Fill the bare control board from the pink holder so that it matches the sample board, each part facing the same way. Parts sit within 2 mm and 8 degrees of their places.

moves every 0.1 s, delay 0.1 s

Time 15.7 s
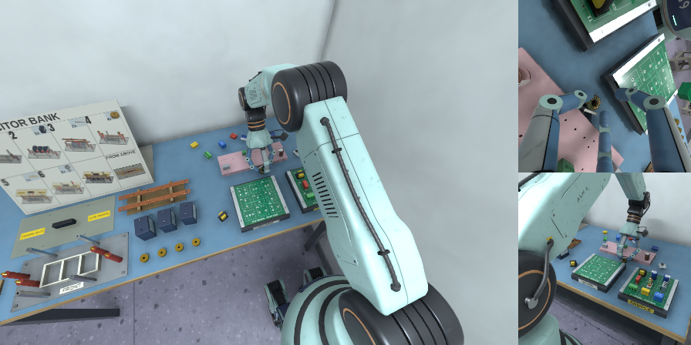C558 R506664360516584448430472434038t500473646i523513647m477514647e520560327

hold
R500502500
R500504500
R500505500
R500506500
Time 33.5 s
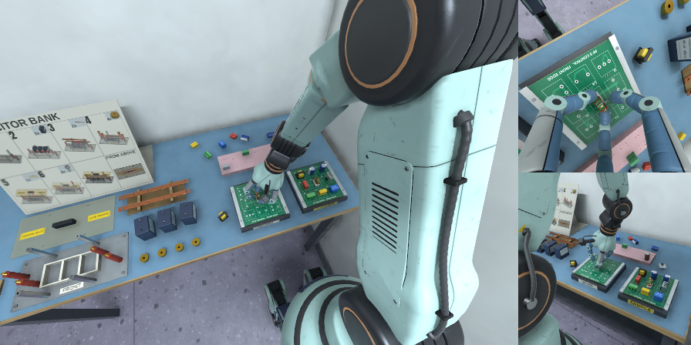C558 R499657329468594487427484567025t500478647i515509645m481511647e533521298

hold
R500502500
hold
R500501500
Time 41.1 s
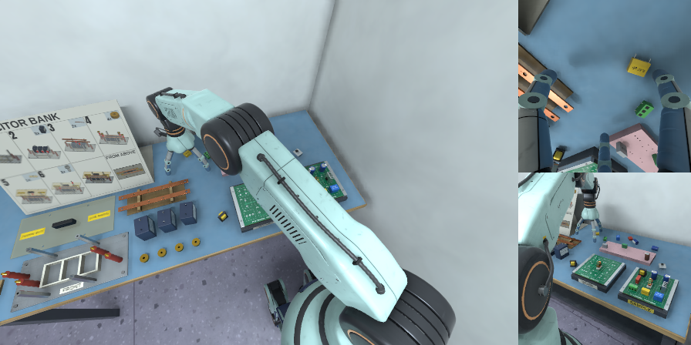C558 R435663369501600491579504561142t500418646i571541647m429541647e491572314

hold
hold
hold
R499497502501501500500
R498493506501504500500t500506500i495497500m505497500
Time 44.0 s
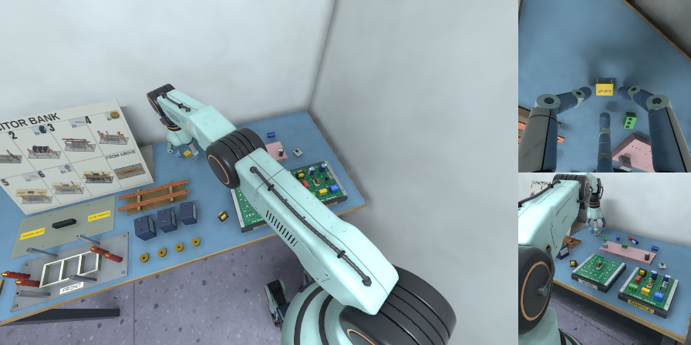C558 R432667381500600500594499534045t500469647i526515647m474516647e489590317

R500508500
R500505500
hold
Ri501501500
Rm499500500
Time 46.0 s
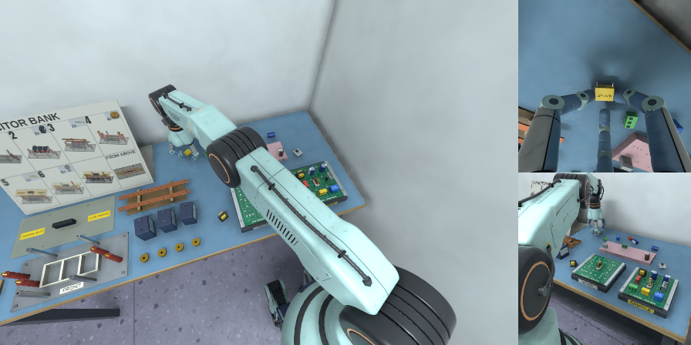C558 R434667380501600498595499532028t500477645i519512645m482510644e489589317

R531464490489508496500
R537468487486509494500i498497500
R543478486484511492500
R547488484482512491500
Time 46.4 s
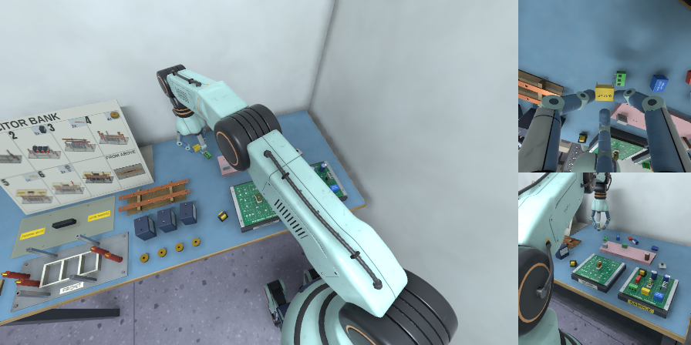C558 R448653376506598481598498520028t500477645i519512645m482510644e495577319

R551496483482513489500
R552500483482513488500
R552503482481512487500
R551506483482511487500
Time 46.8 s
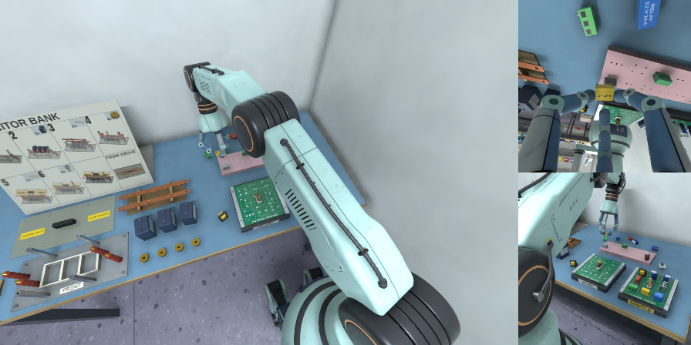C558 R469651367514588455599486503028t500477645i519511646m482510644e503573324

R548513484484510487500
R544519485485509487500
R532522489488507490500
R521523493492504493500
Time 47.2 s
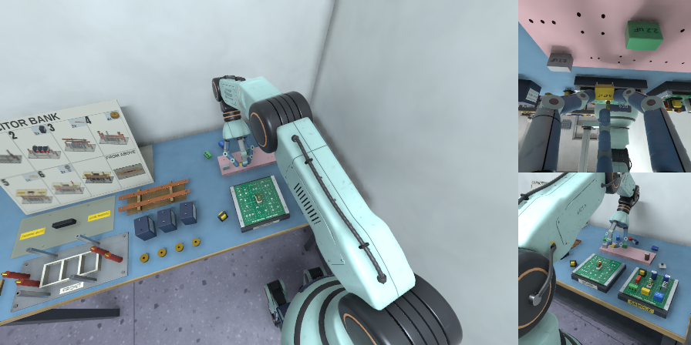C558 R489656360520572434594468494028t500477645i519511646m482510644e510576329

R510518496497501496500
R504512498499500498500t500503500i498496498m501499500
R500505500
R500503500
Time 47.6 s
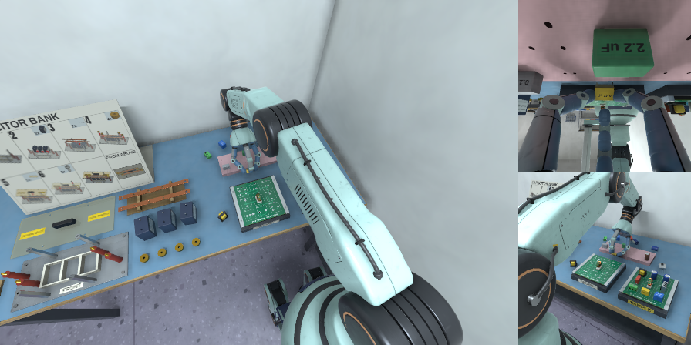C558 R493663358522567430593463494027t500477646i519511646m483510644e512583331

hold
hold
hold
R500501502
R499503503i498497499m500500501
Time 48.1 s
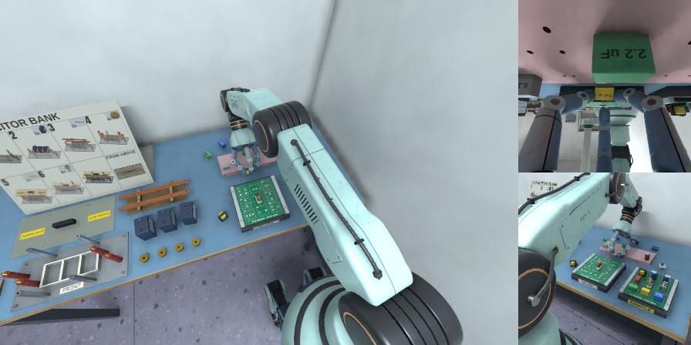C558 R493663358522568430593463494027t500477646i519511645m483509644e512584331

R499502503
R499501502
R499500502
R499500502
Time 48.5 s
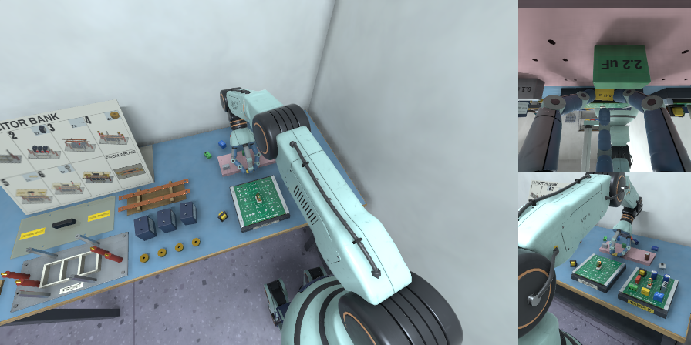C558 R493664360522568430593463494027t500477646i519511646m483510645e512586331

R499500502m499501500
R500499502i499497500
R500498502t500502499
R499498502501500501500
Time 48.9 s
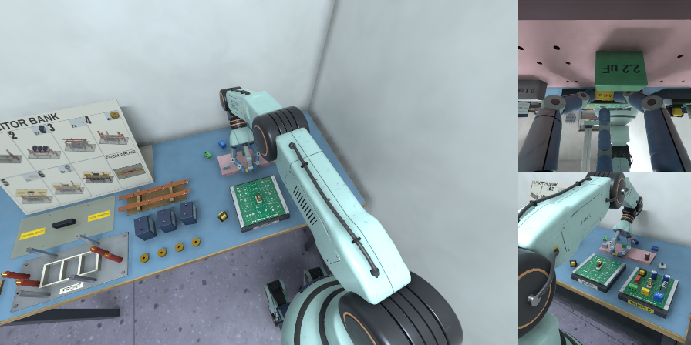C558 R492664360522568430593463494028t500477646i519511646m483510645e512588332

R499499502507500502500
R500498501513500504500
R500497499516500505500
R500498499516501505500
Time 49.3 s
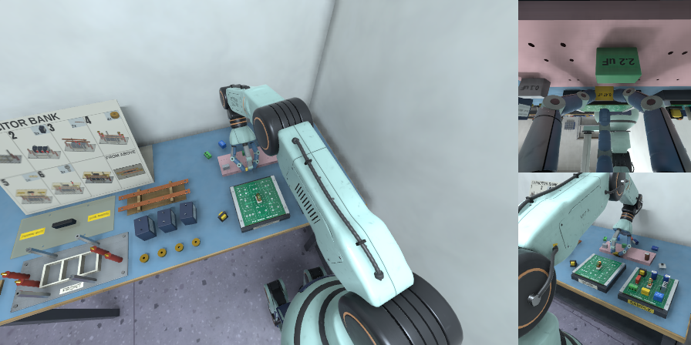C558 R492663361520575437594466491028t500477646i520511646m482510645e512578330

R500499500516501506500
R500499501517500506500i497498499
R500498500517500505500
R500498500516500505500
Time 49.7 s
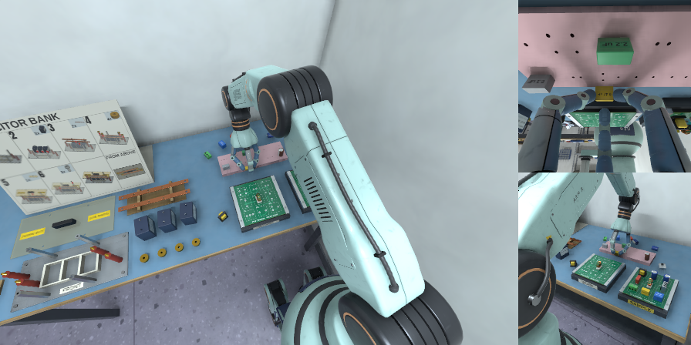C558 R492663362513589456596477483028t500477646i520511646m482510645e515559324

R500500500516500505500
R500501500516500505500
R500501500516500505500
R500500500515500505500
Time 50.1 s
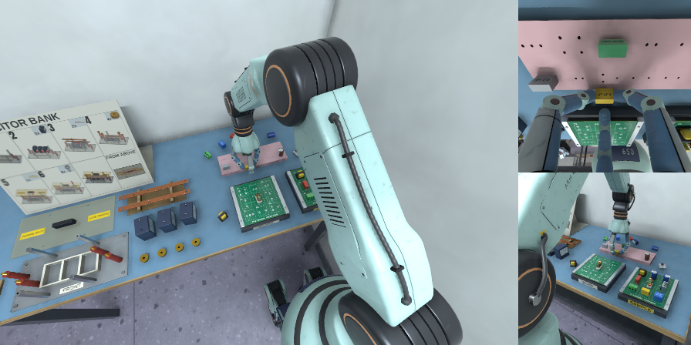C558 R492664362507597479597489479028t500477646i519512646m482510645e517546317

R500499499510500503500
R501498498
R501498498
R501496498
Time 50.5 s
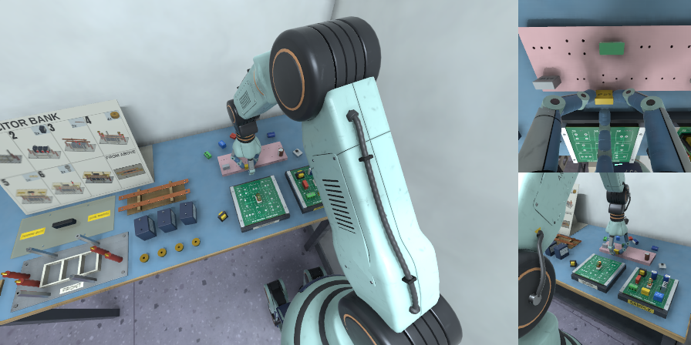C558 R492663362502600493598496478027t500477646i519511646m482510645e519539312

R501492498
R500489499
R500491500
R500495500
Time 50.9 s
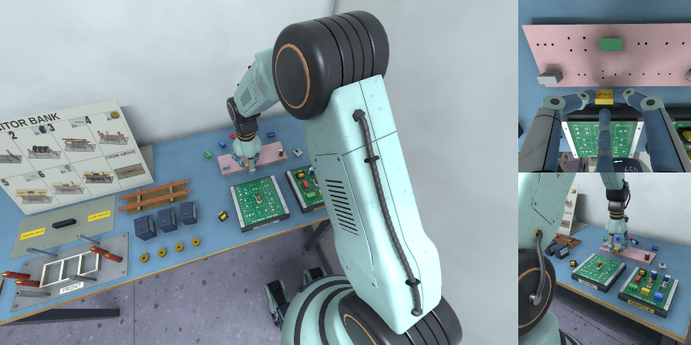C558 R492660362502600493598496478028t500477646i519511646m482510645e520537311

R500497500
hold
hold
hold
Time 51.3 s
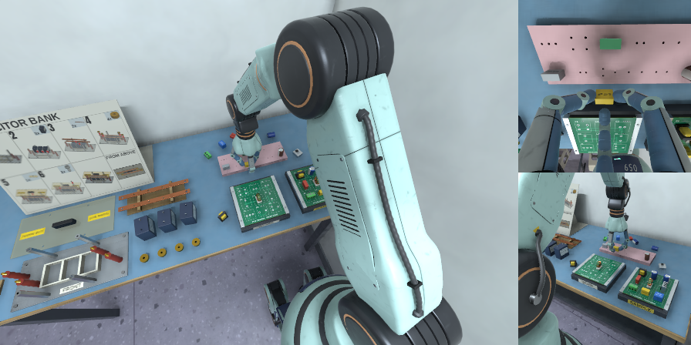C558 R492659361502600493598496478028t500477646i519512646m482510645e520536310

R500495500
R501489498
R503482491
R506477481499500500500
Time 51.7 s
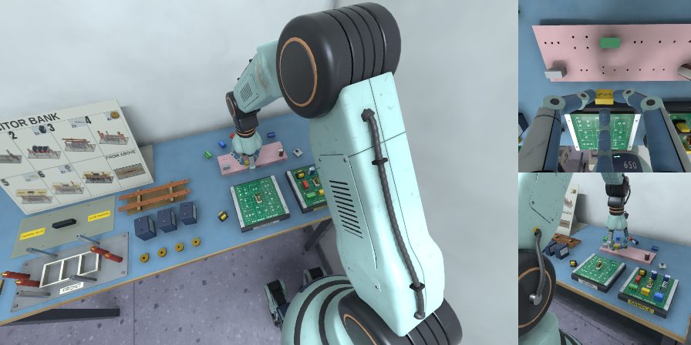C558 R492656361502600493597496478028t500477646i519512646m482510645e521535309

R509477468497500499500
R512482458496500499500
R515490451496499499500
R516497448496499499500
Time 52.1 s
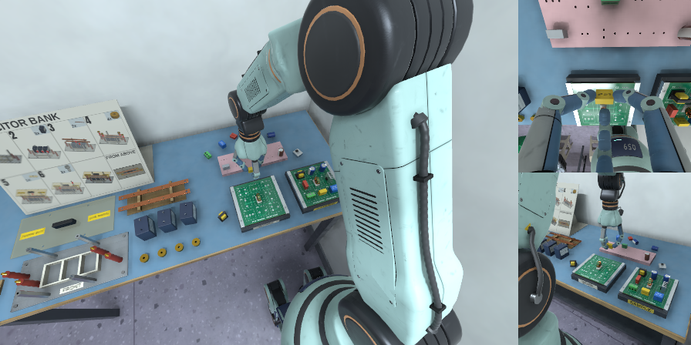C558 R497647346503599490597495478028t500477646i519512646m482510645e525525299

R515505449496500499500
R514513452496500499500
R511520461496500499500
R509522471497500499500
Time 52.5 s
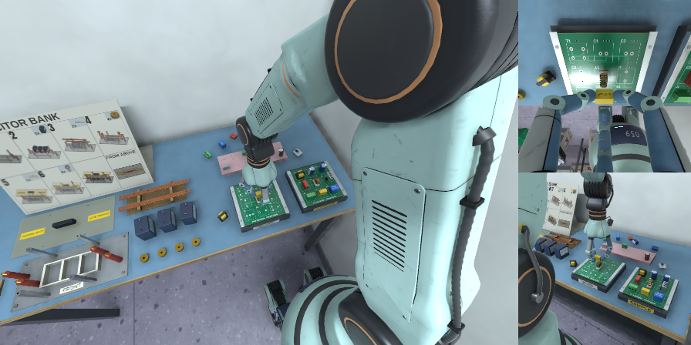C558 R503650324504599485598493479028t500477646i519512646m482510645e528518291

R505518483
R502511492
R501506497
hold
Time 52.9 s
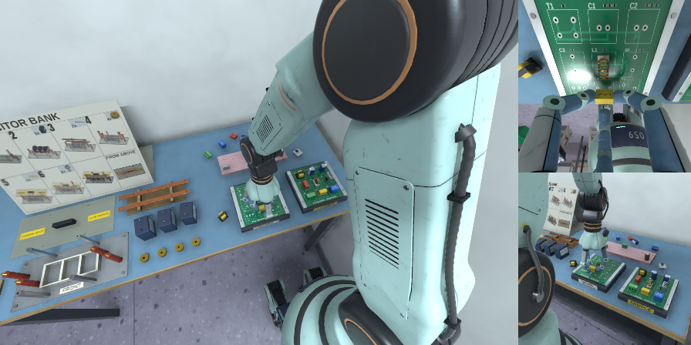C558 R505657317505598483598492479028t500477646i519512646m482510645e527520292

hold
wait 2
R499502500
R499504499500499500500
R500504499
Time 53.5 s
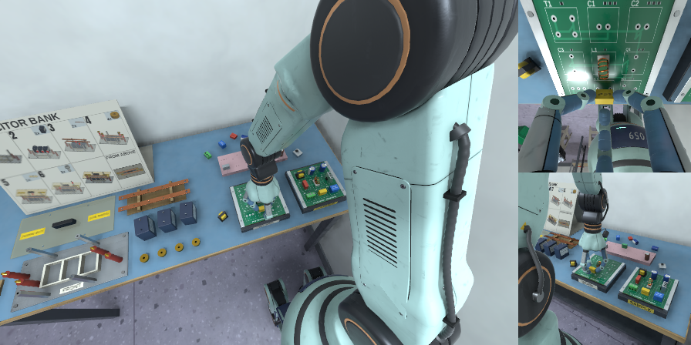C558 R504658317505598483598492480028t500477646i519512646m482510645e526520293

R500502500
R500502500
R500502500
R500502500
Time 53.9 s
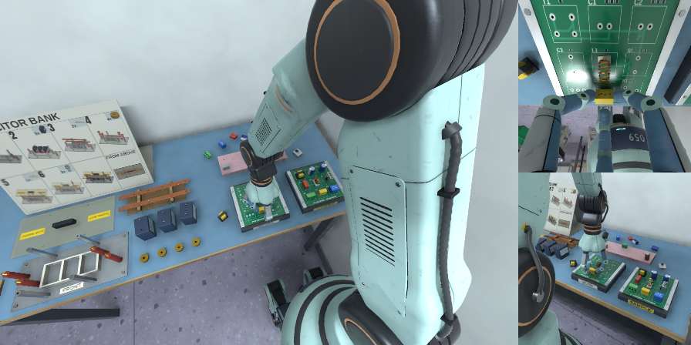C558 R504659317505598483598492480028t500477646i519512646m482510645e526521293

hold
R500501500
hold
hold
hold
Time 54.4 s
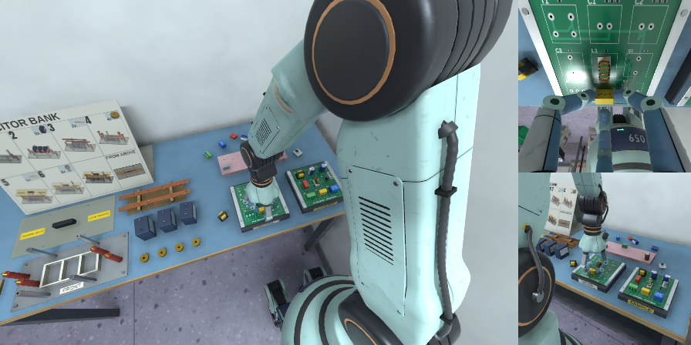C558 R504660317505598483598492480028t500477646i519512646m482510645e525521294

hold
R500501500
R500502500t500502500i499497499
R500502500t500501500i500499500
Rt500499500i501501500m499501500
Rt500497500i502502500m497501500
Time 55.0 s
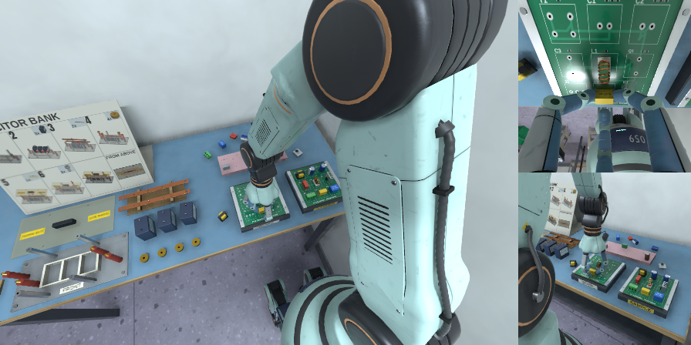C558 R504660317505598483598492480028t500477646i519512646m482510645e525522294

Ri502501500
Rm498501500
R500499500i502501500m498501501
R500496500i502501500m498502501
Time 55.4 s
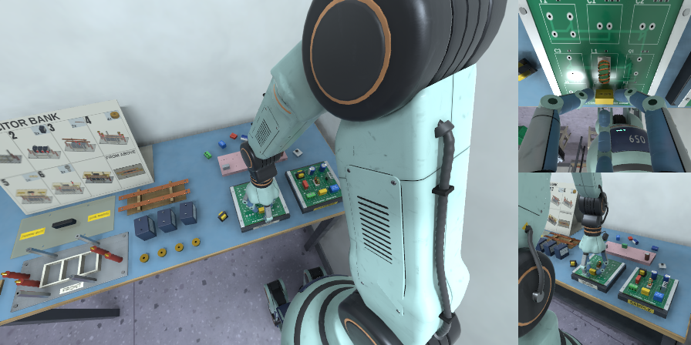C558 R505660317505598483598492480033t500474646i521513646m480512645e525522294

R500492500
R500488500
R500486500i501500500m499501500
R500487500t500499500
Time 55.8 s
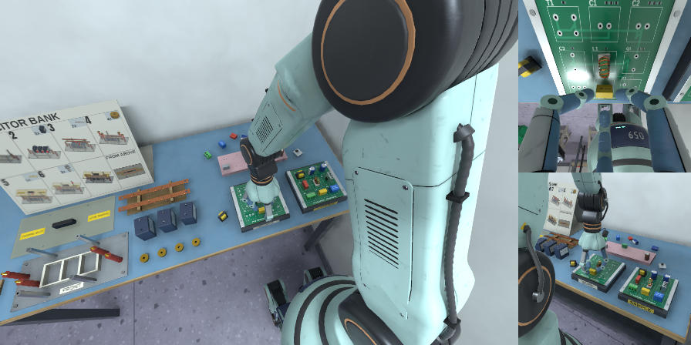C558 R505656317505598483598492480036t500474646i523514647m478513646e526520292

R500490500500500499500
R500494500
hold
hold
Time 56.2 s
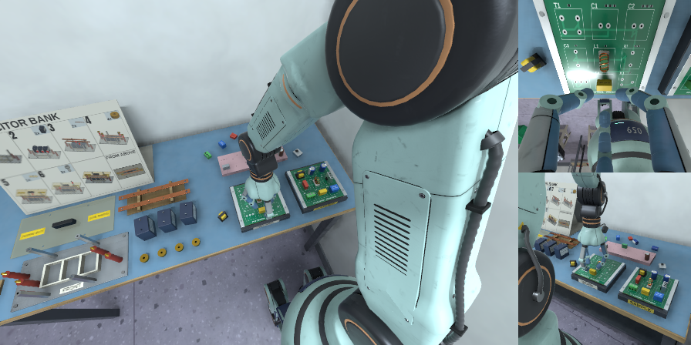C558 R505652317506598483598491480038t500473646i523514647m477514646e528518289

hold
R498497504
R495493509500499501500m499500500
R489492520501496501500
R482493532502494501500
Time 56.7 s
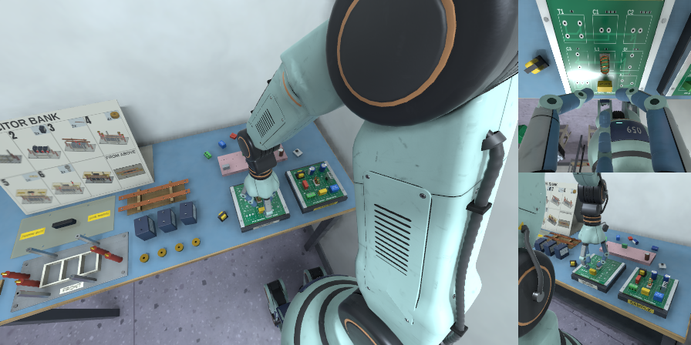C558 R504651319505598483598491481038t500473646i523514647m477514646e528518289

R476496543503493502500
R473500550503492502500
R473502552503492502500
R472503552504492503500
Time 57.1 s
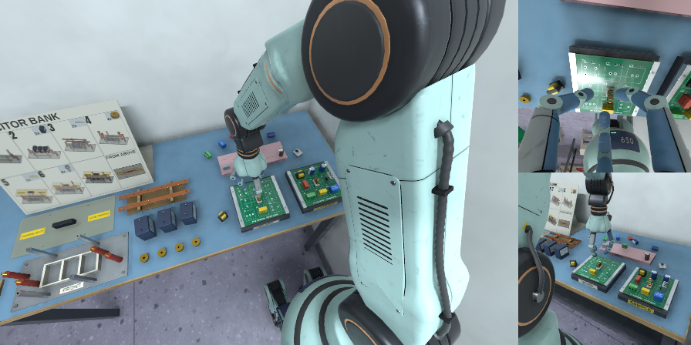C558 R494649337505599487599494491038t500473646i523514647m476514646e524523296

R472503552504492503500
R472503552504491502500
R471504553504491502500
R471506553504492502500
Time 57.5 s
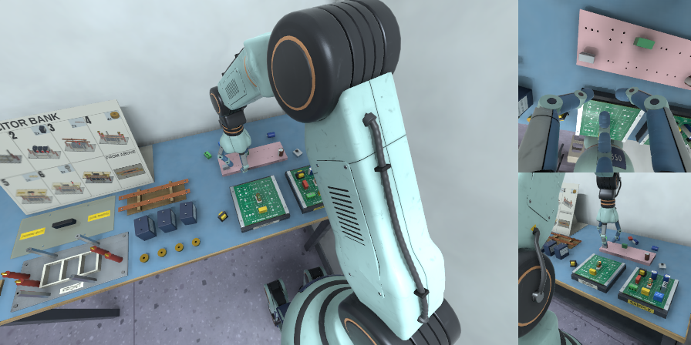C558 R482650359503600492600497503038t500473646i523514647m476514646e517534307

R472510551504492502500
R474514549504492502500
R477518542504493502500
R482520533504495501500
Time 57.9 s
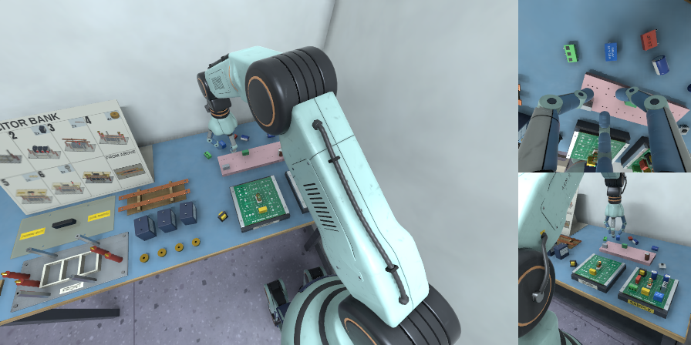C558 R471654382502600496599499515038t500473646i523514647m476514646e510552318

R489516520503497501500
R495510509502498501500
R499505503
hold
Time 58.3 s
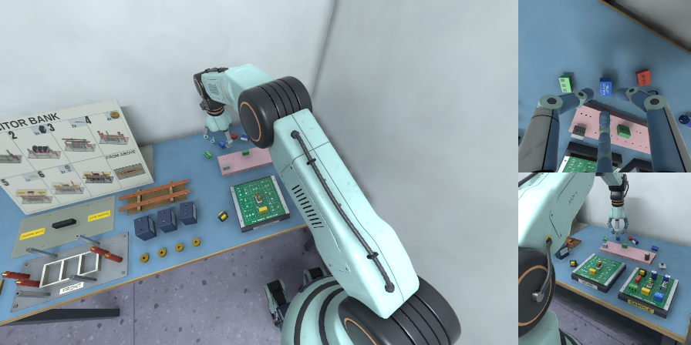C558 R465661391501600500598499521038t500473646i523514647m476514646e507565323

R500501501
hold
hold
hold
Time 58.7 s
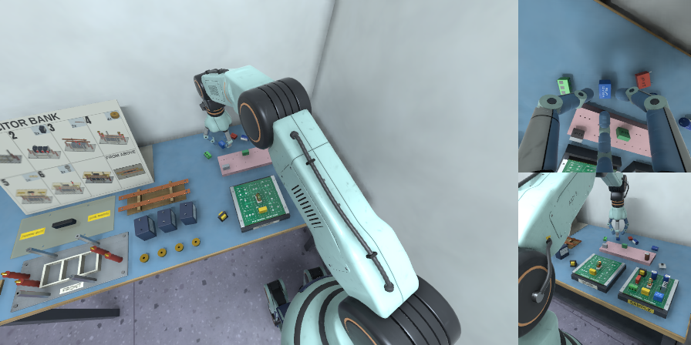C558 R465661392501600500598499521038t500473646i523514647m476514646e506565323

R500503500
R500506501
R501509501500499500500
R501511501
R500509500
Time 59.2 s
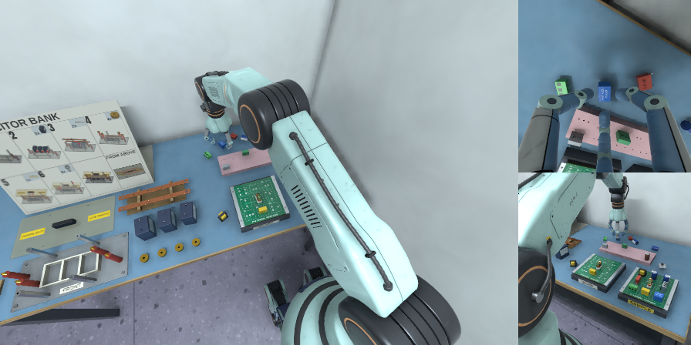C558 R465664392501600500598499521038t500473646i523514647m476514646e506567323

R500506500
hold
hold
hold
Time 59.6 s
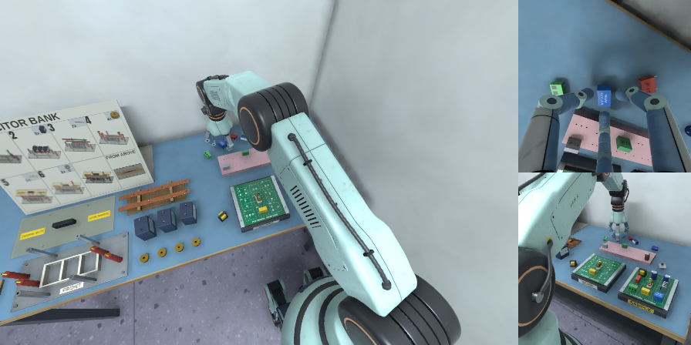C558 R466666392501600500598499522038t500473646i523514647m476514646e506568324

Rt500511500i491494500m509495500
Rt500502499i497498499m503498499
Rt500503500i497498500m503499500
Rt500504500i496497500m504498500
Rt500503501i497498501m503498501
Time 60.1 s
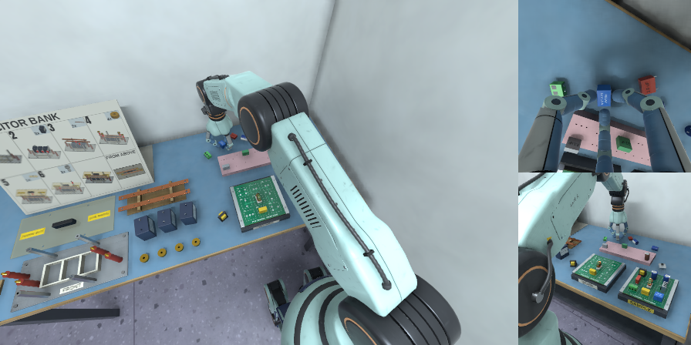C558 R466666392500600500598499522028t500477646i519511646m481511646e506568324

Rt500504500i496498500
Rt500501500i498499499
Rt500503499i496498498m502499499
Ri497497498
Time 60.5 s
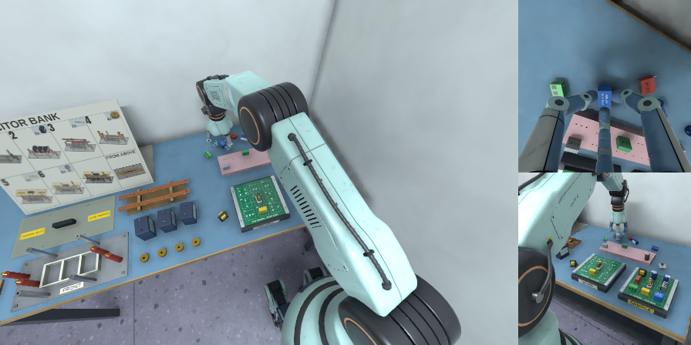C558 R466666392500600500598499522022t500480647i516510647m484509647e506568324

Rt500504498i497496498m503498498
Rm502499499
hold
Rt500503499
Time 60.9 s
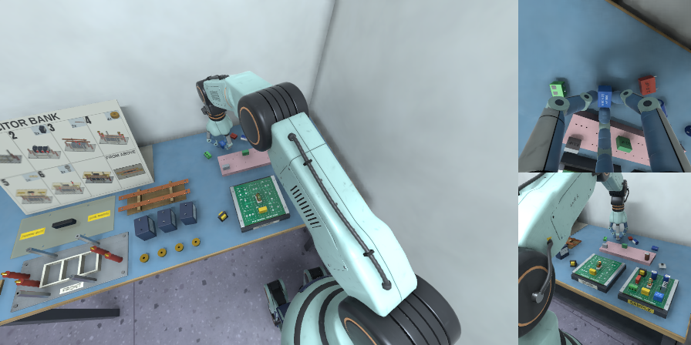C558 R466666392500600500598499522019t500481646i515510646m486508645e506568324

R501497499500499500500
R503491496500498500500
R508481489500495500500
R516471479500490500500
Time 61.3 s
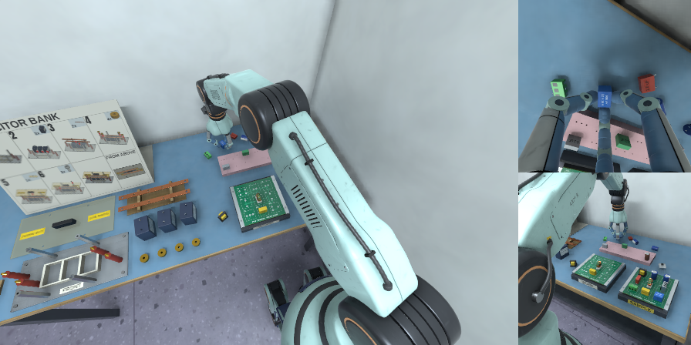C558 R466665391500600500597499523019t500481646i515510646m486508645e507566323

R524465469500485500500
R529467461499482500500
R533475456499480499500
R535485452499478499500
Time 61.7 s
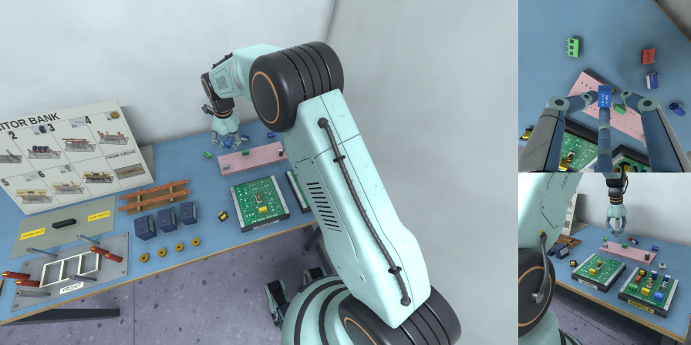C558 R475652379500600501591500542019t500481646i515510646m486508645e513545314

R537493450499476499500
R538498449499476499500
R539500449499476500500
R539500448499475500500
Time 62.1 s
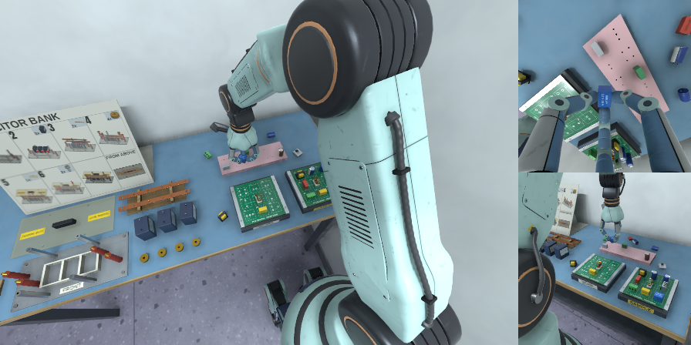C558 R490648358500600501571499570019t500481646i515510646m486508645e523527301

R539503448499476499500
R537508450499477499500
R534513454499478499500
R530517460499481499500
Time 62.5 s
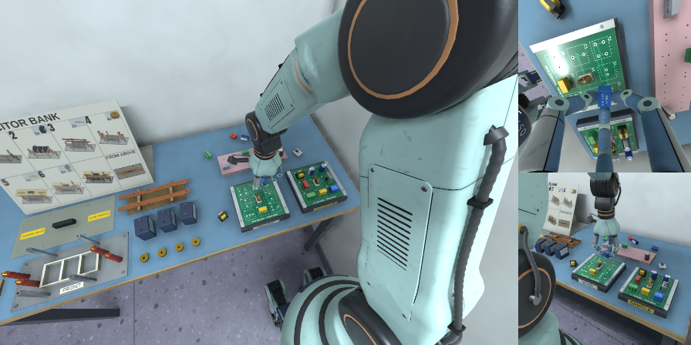C558 R507649336500600501542499591019t500481646i515510646m486508645e532517289

R521517472499487500500
R512514485499493500500
R505508494500497500500
R501503498
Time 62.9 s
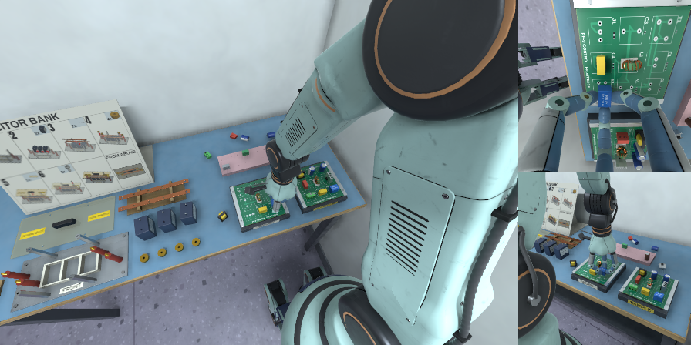C558 R516656323500600500522500597019t500481646i515510646m486508645e534516288

hold
hold
hold
hold
R499502500500498500500
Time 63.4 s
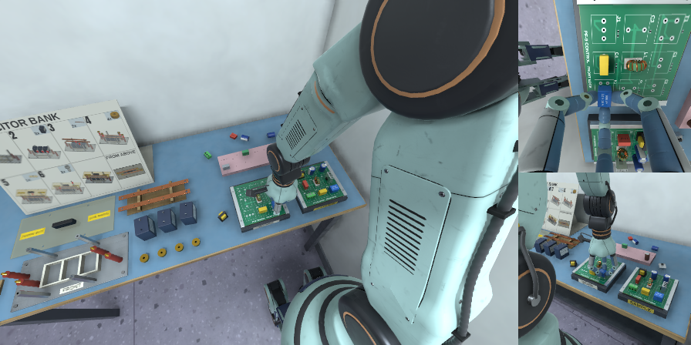C558 R516657322500600500521500598019t500481646i515510646m486508645e534516288

R498503499500496500500
R499503499
R500502500
R500502500500500501500
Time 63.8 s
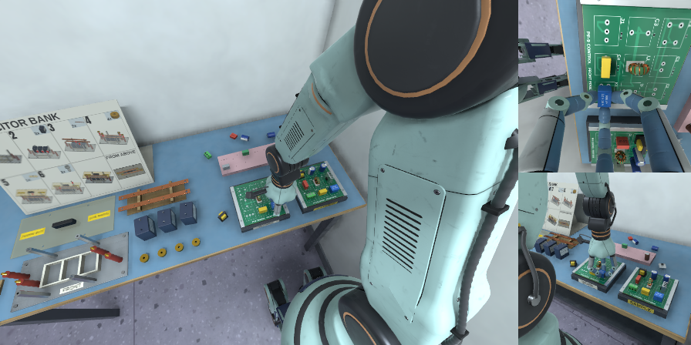C558 R516658322500600500518500598019t500481646i515510646m486508645e533516289

R500502500
R500502500
R500502500
R500502500
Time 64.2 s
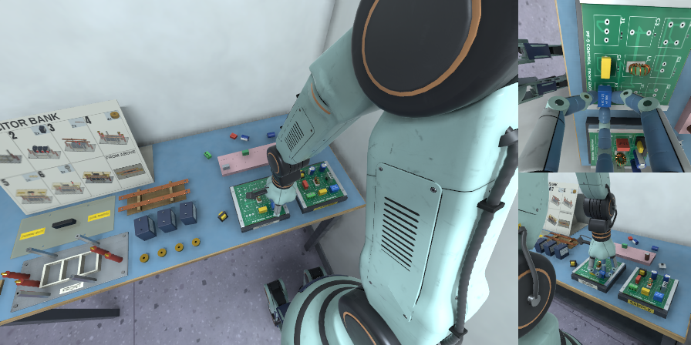C558 R516659322499600500518500598019t500481646i515510646m486508645e533517290

R500502500
hold
hold
hold
